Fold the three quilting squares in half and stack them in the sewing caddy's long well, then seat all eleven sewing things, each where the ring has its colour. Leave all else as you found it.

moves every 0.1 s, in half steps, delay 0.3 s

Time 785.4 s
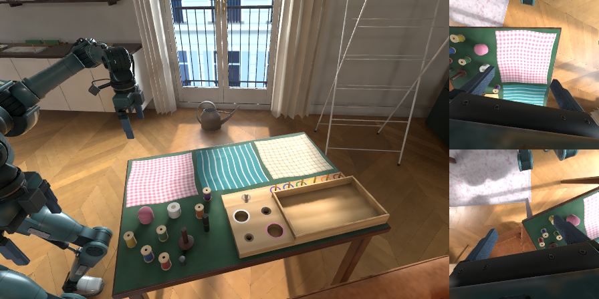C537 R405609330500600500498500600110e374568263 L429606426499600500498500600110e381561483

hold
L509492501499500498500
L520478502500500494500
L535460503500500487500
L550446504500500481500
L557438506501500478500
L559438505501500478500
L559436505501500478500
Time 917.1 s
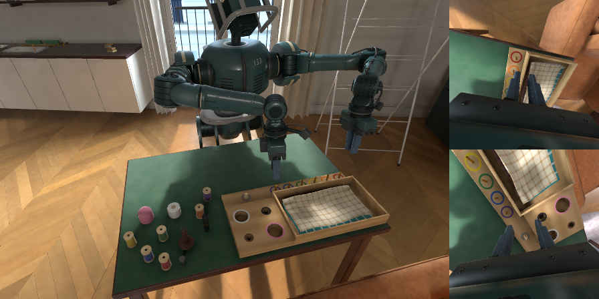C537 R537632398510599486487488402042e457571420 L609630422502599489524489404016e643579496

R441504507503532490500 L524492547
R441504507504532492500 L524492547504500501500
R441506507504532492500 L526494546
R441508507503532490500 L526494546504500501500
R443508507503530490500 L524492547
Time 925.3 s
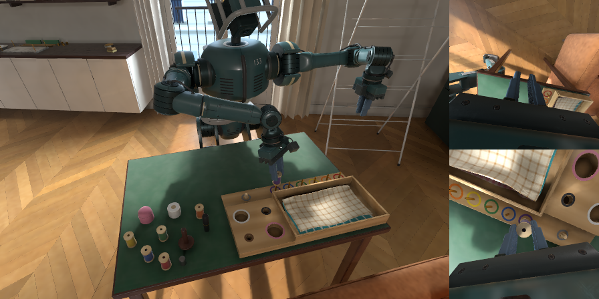C537 R545644407519597484434500424026e462577419 L633622468500600500524500403016e646588539

R500510500
R500508500
R500508500
R500506500
R500504500
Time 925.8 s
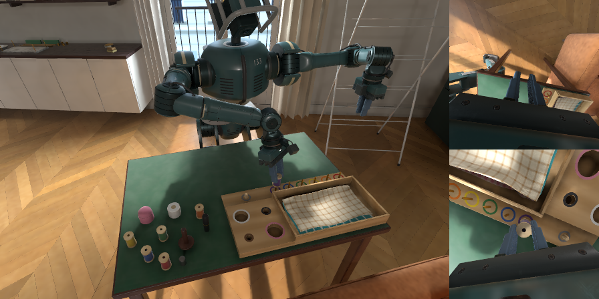C537 R546647407519597484434500424026e462578419 L633622468500600500524500403016e646588539

hold
hold
hold
R500504500
R500508500
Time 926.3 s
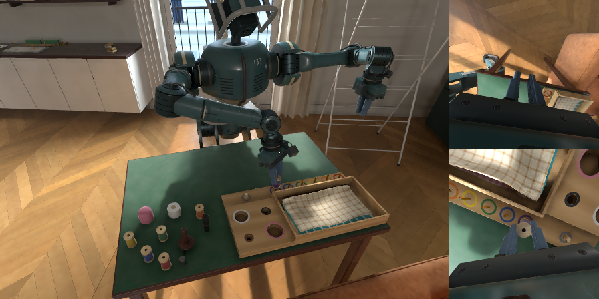C537 R546648407519597484434500424026e462579419 L633622468500600500524500403016e646588539

R500514500
R501518502
R501518502
R500514500
R500512500
R500508500
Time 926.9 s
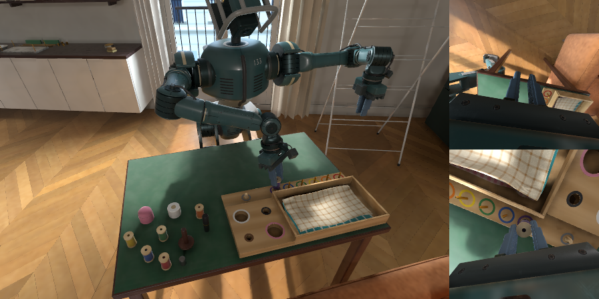C537 R546651407519597484434500425026e463581419 L633622468500600500524500403016e646588539

hold
hold
hold
R500500500500500500510
hold
